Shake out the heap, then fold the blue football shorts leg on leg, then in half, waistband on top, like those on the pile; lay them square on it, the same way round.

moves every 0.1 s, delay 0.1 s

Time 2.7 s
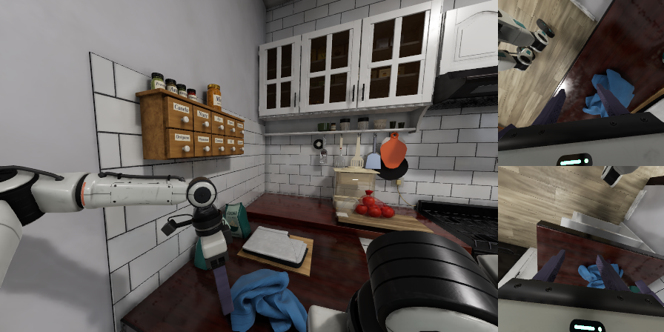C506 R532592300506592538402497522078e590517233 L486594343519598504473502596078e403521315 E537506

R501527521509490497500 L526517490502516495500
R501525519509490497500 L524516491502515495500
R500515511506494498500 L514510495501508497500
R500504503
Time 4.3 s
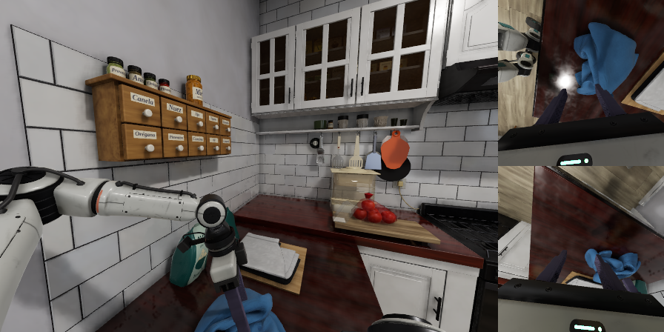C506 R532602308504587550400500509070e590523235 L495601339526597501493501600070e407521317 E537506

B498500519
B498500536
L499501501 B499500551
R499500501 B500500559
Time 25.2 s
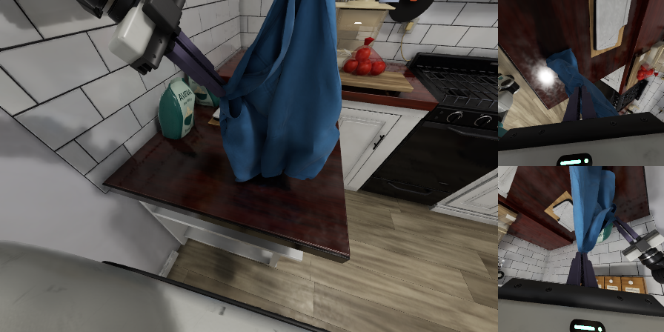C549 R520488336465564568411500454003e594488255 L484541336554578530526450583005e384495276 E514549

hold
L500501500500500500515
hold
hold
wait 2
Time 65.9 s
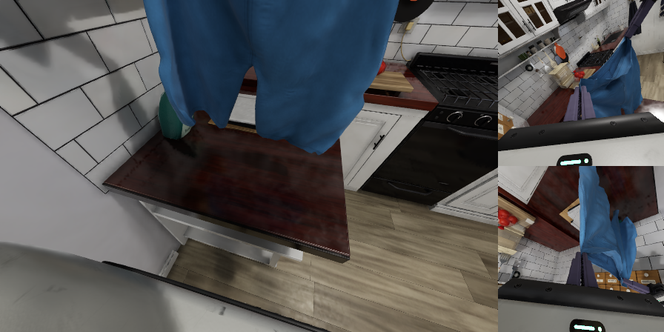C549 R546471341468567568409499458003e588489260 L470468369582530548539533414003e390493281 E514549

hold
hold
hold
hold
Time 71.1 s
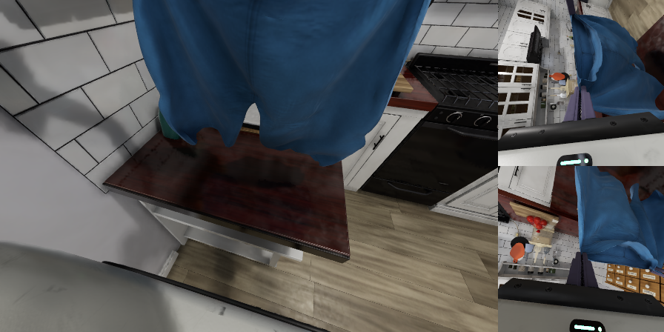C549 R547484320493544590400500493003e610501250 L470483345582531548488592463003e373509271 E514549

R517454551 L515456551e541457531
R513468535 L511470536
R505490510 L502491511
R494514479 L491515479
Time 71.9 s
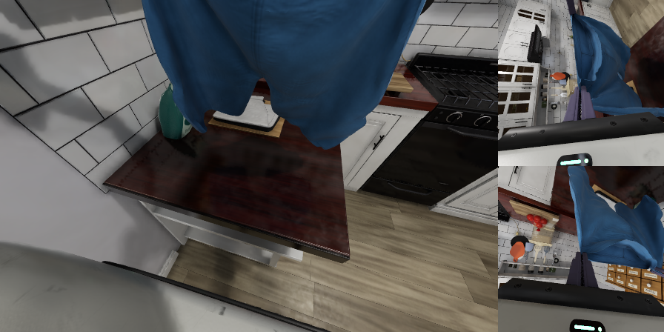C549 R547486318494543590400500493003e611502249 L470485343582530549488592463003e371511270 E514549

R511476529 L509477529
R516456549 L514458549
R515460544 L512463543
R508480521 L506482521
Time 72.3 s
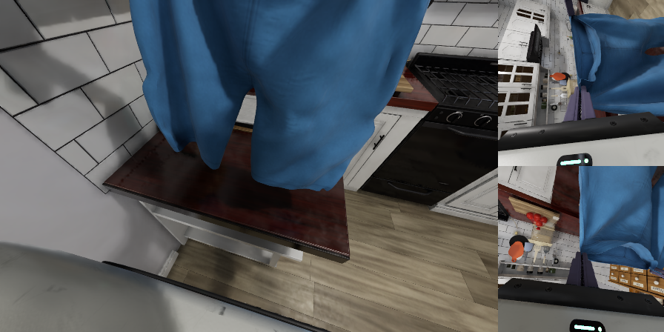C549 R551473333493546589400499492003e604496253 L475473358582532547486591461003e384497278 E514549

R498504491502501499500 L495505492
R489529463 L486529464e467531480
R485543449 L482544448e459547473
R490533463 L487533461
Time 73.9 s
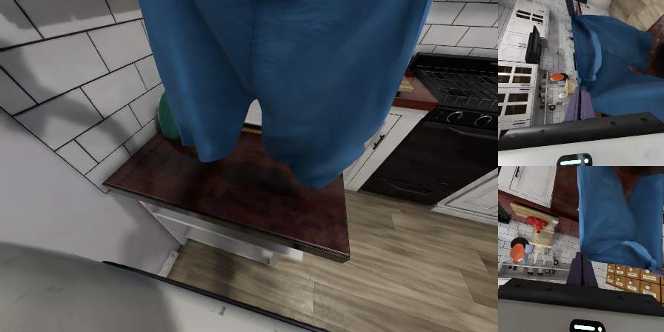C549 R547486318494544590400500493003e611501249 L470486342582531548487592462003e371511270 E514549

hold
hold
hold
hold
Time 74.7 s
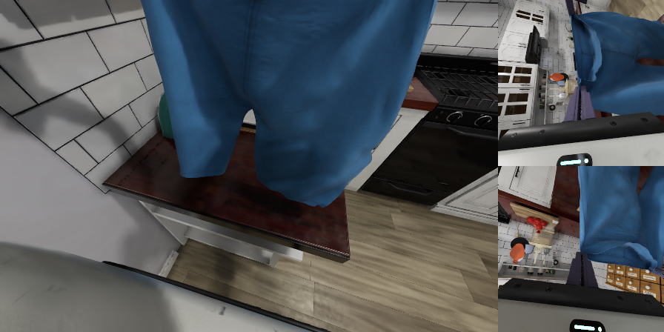C549 R547486318494544590400500493003e611501249 L470486342582531548487592462003e371511270 E514549

hold
hold
hold
hold
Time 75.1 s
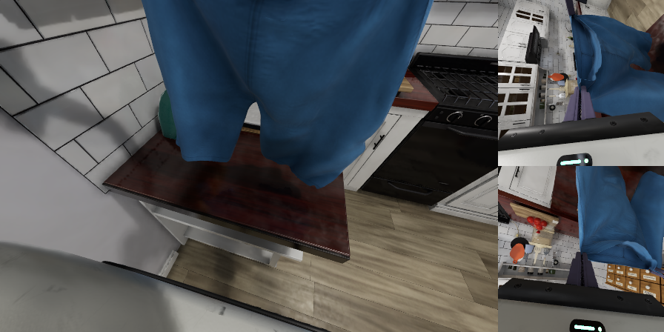C549 R547486318494544590400500493003e611501249 L470486342582531548487592462003e371511270 E514549

hold
hold
hold
hold
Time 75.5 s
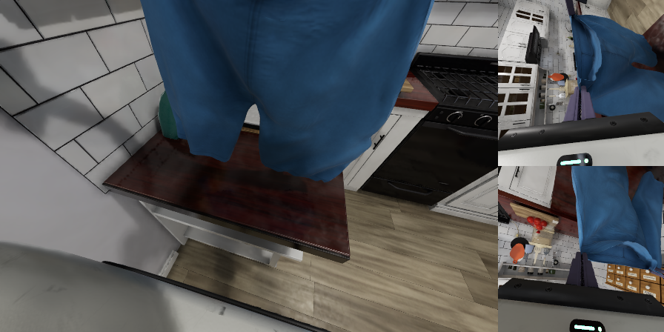C549 R547486318494544590400500493003e611501249 L470486342582531548487592462003e371511270 E514549

hold
hold
hold
hold
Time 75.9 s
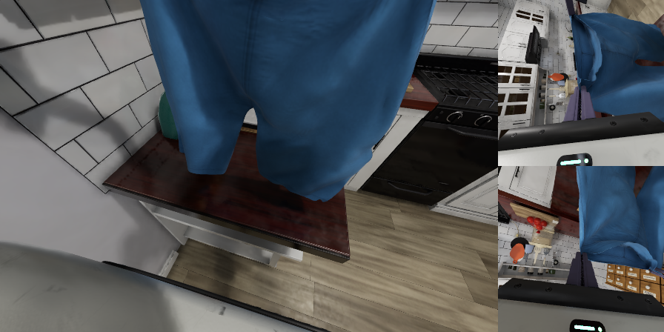C549 R547486318494544590400500493003e611501249 L470486342582531548487592462003e371511270 E514549

hold
hold
hold
hold
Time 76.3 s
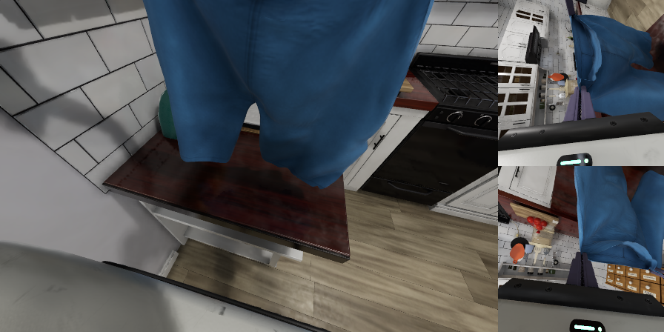C549 R547486318494544590400500493003e611501249 L470486342582531548487592462003e371511270 E514549

hold
hold
hold
hold
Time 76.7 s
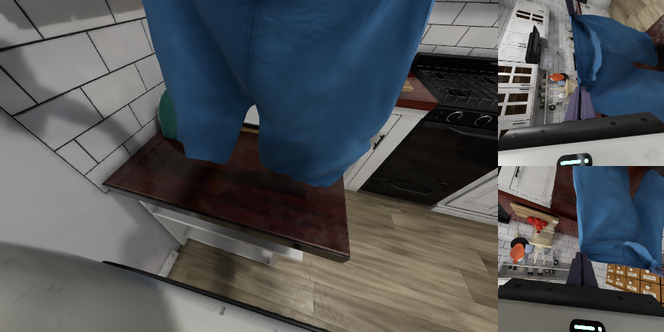C549 R547486318494544590400500493003e611501249 L470486342582531548487592462003e371511270 E514549

hold
hold
hold
hold
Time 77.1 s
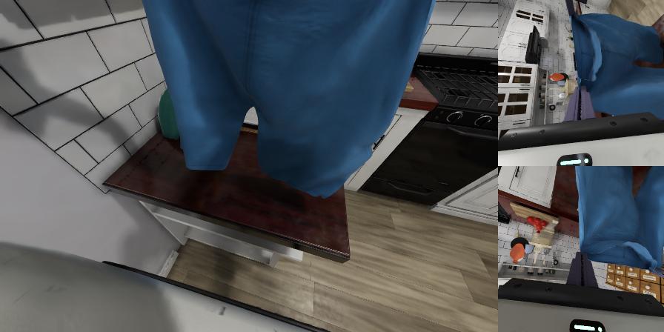C549 R547486318494544590400500493003e611501249 L470486342582531548487592462003e371511270 E514549

hold
hold
hold
hold
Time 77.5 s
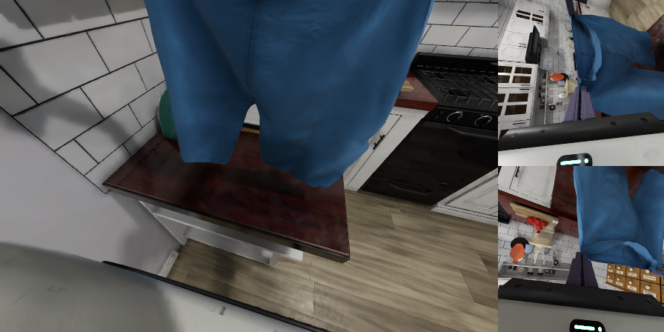C549 R547486318494544590400500493003e611501249 L470486342582531548487592462003e371511270 E514549

hold
hold
hold
hold
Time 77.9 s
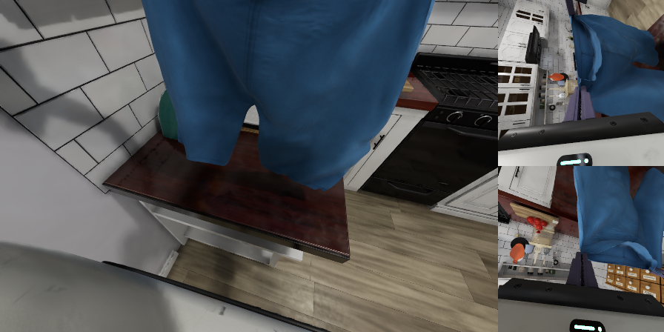C549 R547486318494544590400500493003e611501249 L470486342582531548487592462003e371511270 E514549

hold
hold
hold
hold
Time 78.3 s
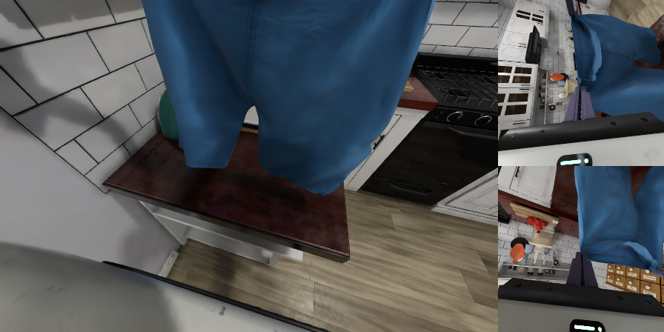C549 R547486318494544590400500493003e611501249 L470486342582531548487592462003e371511270 E514549

hold
hold
hold
hold
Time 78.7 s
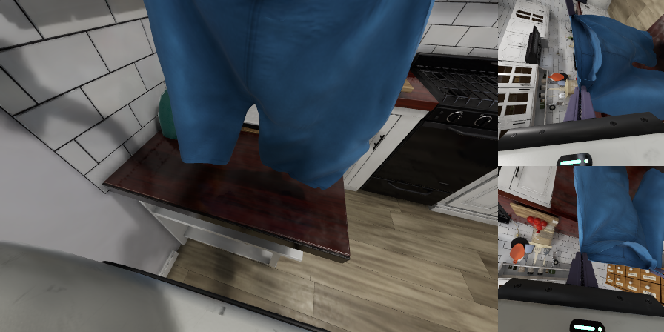C549 R547486318494544590400500493003e611501249 L470486342582531548487592462003e371511270 E514549

hold
hold
hold
hold
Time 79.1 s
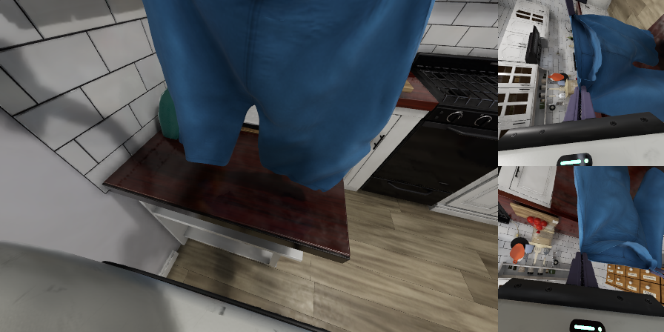C549 R547486318494544590400500493003e611501249 L470486342582531548487592462003e371511270 E514549

hold
hold
hold
hold
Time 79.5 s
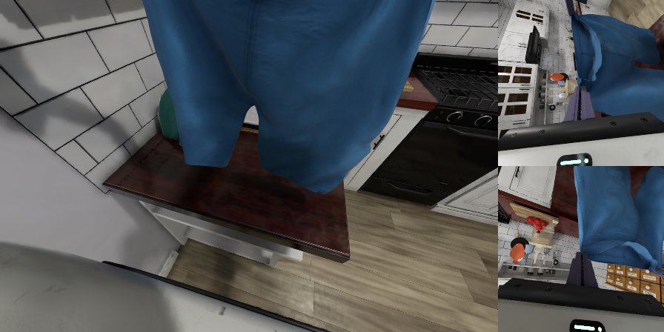C549 R547486318494544590400500493003e611501249 L470486342582531548487592462003e371511270 E514549

hold
hold
hold
hold
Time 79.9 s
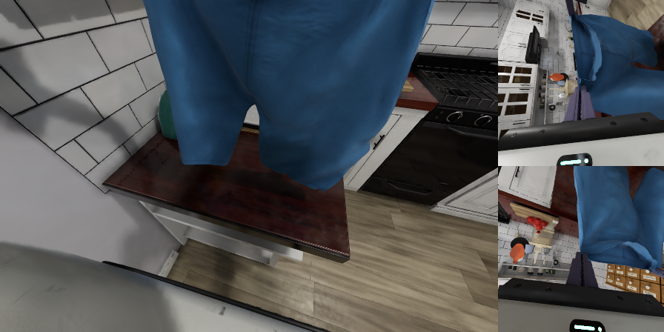C549 R547486318494544590400500493003e611501249 L470486342582531548487592462003e371511270 E514549

hold
hold
R506499517501500500500 L504500517501498499500
R512499535502500500500 L509501534501496499500
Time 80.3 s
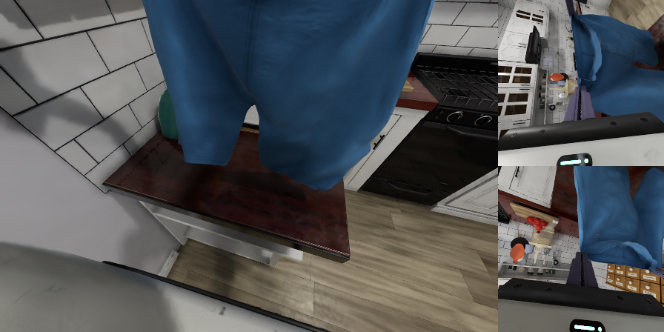C549 R547486320493543590400500493003e611502250 L471485345582530549488592463003e372510271 E514549

R515500543502500500500 L513502542501495499500
R514499542503501500500 L512501542502495498500
R514498541503501500500 L511500540502495497500
R514498541503501500500 L510499541502495497500
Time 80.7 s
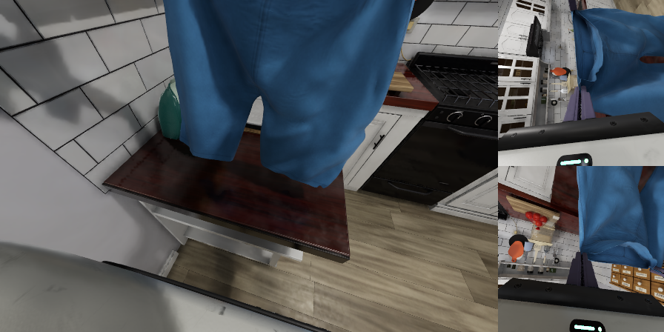C549 R553486338493541591400500492003e610507254 L477486363580528554493593463003e379504278 E514549

R515499542503501500500 L511500542502495498500
R515499542503500500500 L511500541502495498500
R514501542503500500500 L511501541502494498500
R515502542503501500500 L511502542502494498500
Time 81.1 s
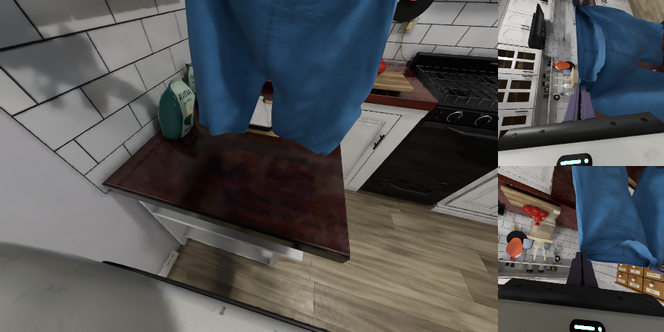C549 R559486356493538592400500492003e608510258 L482486381577525559497594465003e388499286 E514549

R515503543503501500500 L511503543502495498500
R515502543503501500500 L511503543502495498500
R515503543503501500500 L511503543502494498500
R515502543503501500500 L511502542503494497500
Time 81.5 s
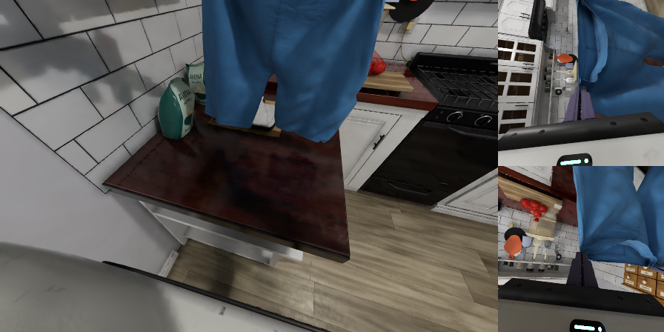C549 R564488375493535593400500492003e603512264 L488488399574522564501594467003e401499296 E514549

R516502543503501500500 L511503542502495497500
R514505538503501499500 L509505538502496498500
R506516512500499499500 L501515513501498501500
R497526485497497499500 L492525485500502503500
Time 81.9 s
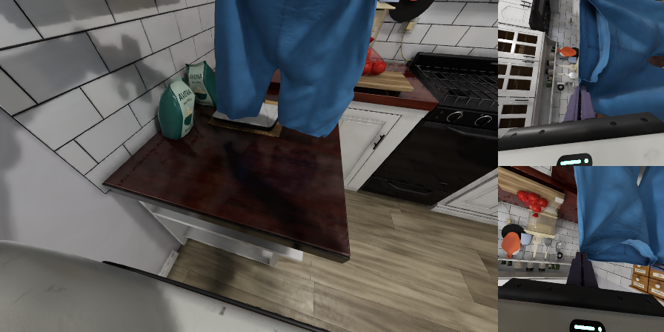C549 R568492388492533594400500491003e598514268 L493492412571520567504595468003e411502303 E514549

R492529471496497499500 L487528470500504503500
R491531470495497498500 L487531469499505503500
R492534471494496498500 L488533471499505504500
R493534471494496499500 L489533470499506504500
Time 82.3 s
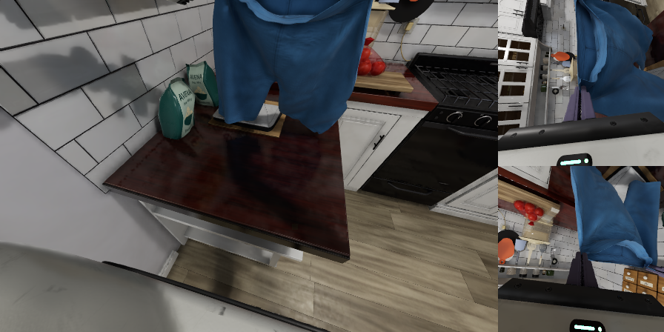C549 R564506375488539591401502486003e608521262 L488506400575524562497595468003e397507298 E514549

R492532470495496499500 L489532469498506504500
R491532470494496499500 L488532469498505504500
R492533471494496499500 L488532469499505504500
R492533471494496499500 L489533469499506504500
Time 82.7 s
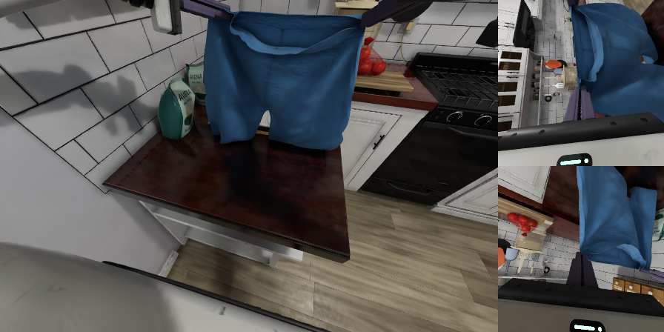C549 R560520362482546587402501480003e616527256 L484520387578529555489594467003e385513291 E514549

R492533471494496499500 L489533470498506505500
R492532471494496498500 L489533470498505505500
R491533471494496498500 L489533469499505504500e482511482
R491533471495496499500 L489533469499506504500e483509481
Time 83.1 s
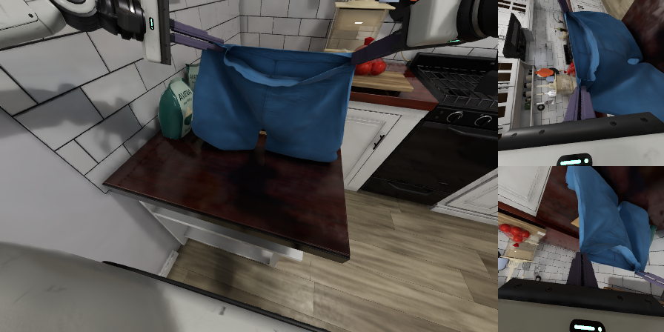C549 R556534350478553582404502474003e621531249 L479534375580535548480592467003e377519284 E514549

R491532471495496499500e508512487 L489533469498506504500
R491532471494496498500 L490533468498506504500
R491532471494496499500 L490533469498505504500
R491532470494496499500 L489533469498505504500
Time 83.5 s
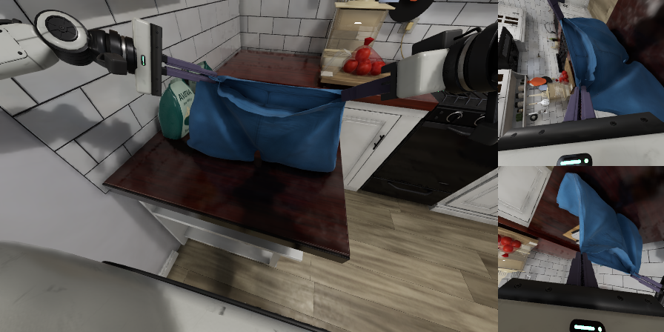C549 R552549337475559576405501468003e624536243 L475549362582540541472590467003e371525277 E514549

R491533470493494497500 L490533468499507505500
R490534470492493495500 L490534468500507505500e491512482
R490534470492492495500 L490535469500507505500
R490534470492492495500 L491533469500507505500
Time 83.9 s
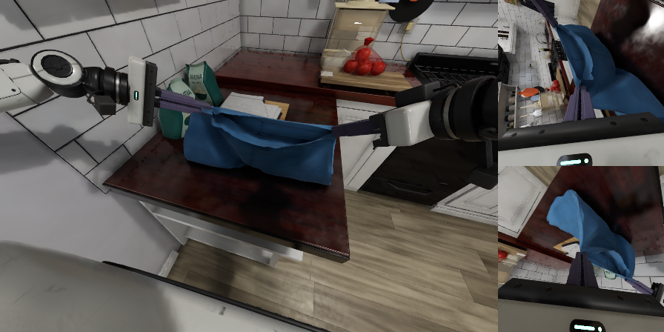C549 R547564323471568567409502459003e626540238 L470564348583546533463588470003e366532268 E514549

R490534470492493495500 L490534469500507505500
R490534470491493496500 L490534469500507505500
R490533469491492496500 L490534469500508505500
R491533469492492495500 L490534469500508505500e497520482
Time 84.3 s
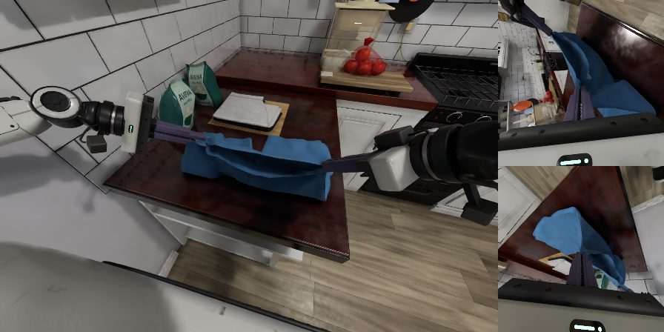C549 R543579310469578554415502448003e627543236 L466579334582551524454585475003e363540260 E514549

R491534470492493495500 L490534470500507505500
R490534470492493495500 L490533470500507505500
R490533469492492495500 L490533470500507505500e500521480
R491531471492493496500 L491531472500507505500e500519481
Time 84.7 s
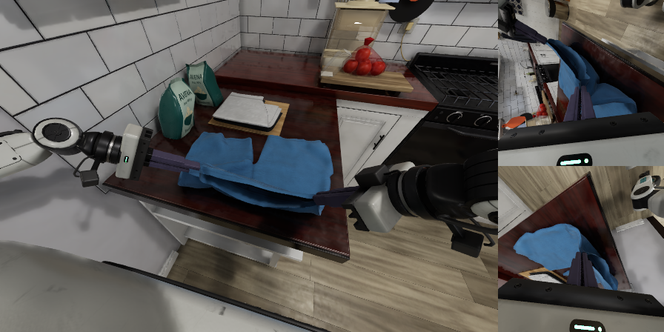C549 R538594296470586541421502439003e626546237 L461594321581557515446582480003e362550250 E514549

R495518482495496497500 L494519483
R499506495498498499500
R500500500
hold
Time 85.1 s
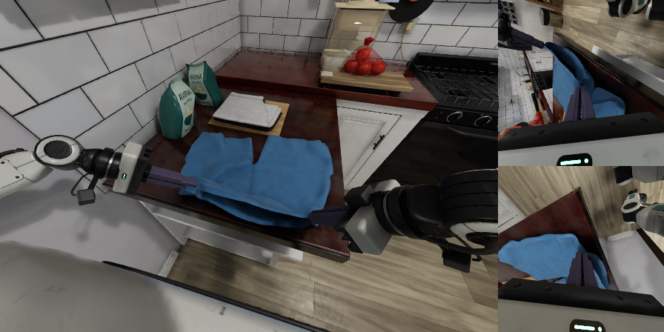C549 R537598292470589536424500435003e625548238 L460598316580559512443580482003e362552247 E514549

hold
L500500500
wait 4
R499507496498498498500 L497505490501503502500
R498513491496495495500 L494511480501506503500e501513484
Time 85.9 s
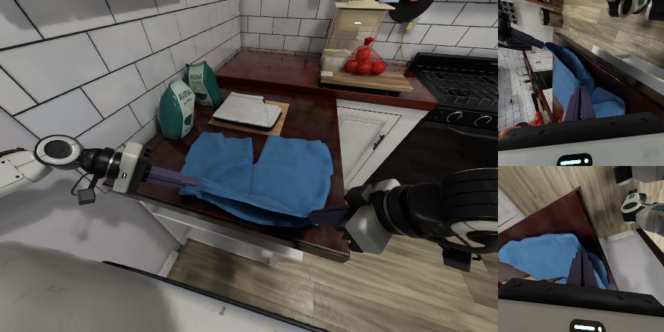C549 R537598292470589535424500435003e625548239 L460599316580559512443580483003e362553246 E514549

R497515489495494494500 L493513476502506503500e504519480
R498515490494494494500 L494513476502506504500e504515481
R498515490494494495500 L494513476501506504500
R498515490495494495500 L494513477501506503500e505511484
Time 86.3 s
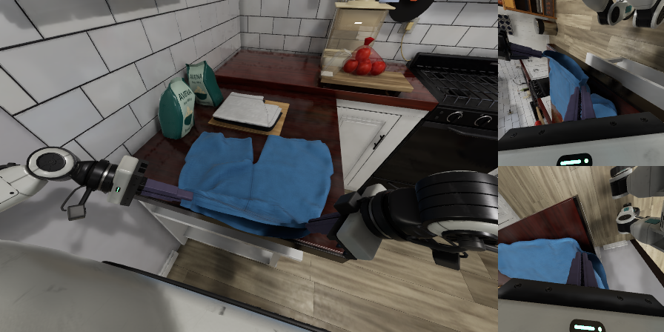C549 R536605287475593526430501428003e622550244 L457604306577563507438578490003e364560237 E514549

R498513491496494495500 L494513480501505503500e506515482
R498512492496495496500 L496512483e506512484
R498512492497496497500 L497512485500502502500e507512485
R499511492497496496500 L496512485499502502500e508514484
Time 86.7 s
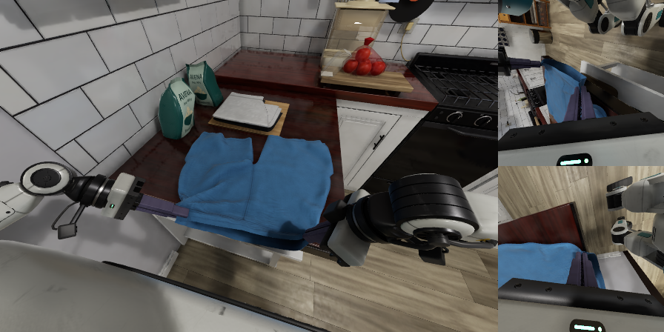C549 R535611283480596517436500423003e620552248 L455610297576565503435576495003e366566229 E514549

R499511492497495496500 L496512485500502502500e507510484
R498511493498496497500 L497512486500501502500
R499507496499497498500 L498507492
L499502497
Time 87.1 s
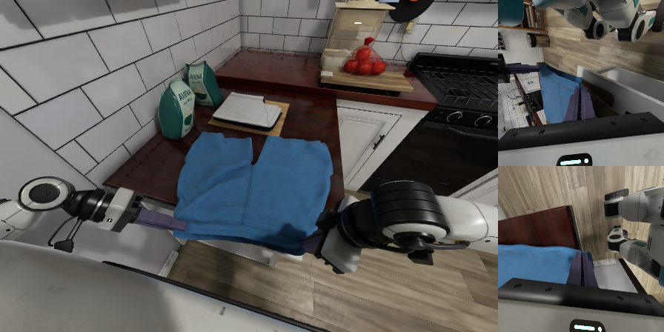C549 R534616280484598513441501419003e617553251 L453615291574567501433574496003e369569223 E514549

hold
hold
hold
L502499508500502500500
L505498516500503500500
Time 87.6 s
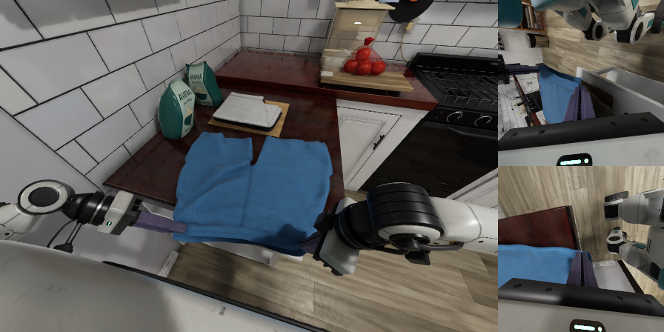C549 R534616280484598513442501419003e617553251 L453615291574567501433574496003e368569226 E514549

R500500500 L506499519501503500500
L507499519501502500500
L507498518501502500500
L507498518501503500500
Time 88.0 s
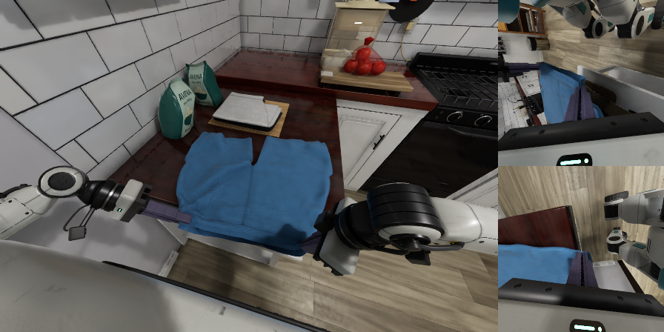C549 R534616280484598513442501419003e617553251 L456614299574567498433574499003e366566239 E514549

L509499519501503500500
L510501519501503500500
L511501518501502500500
L511501518501502500500
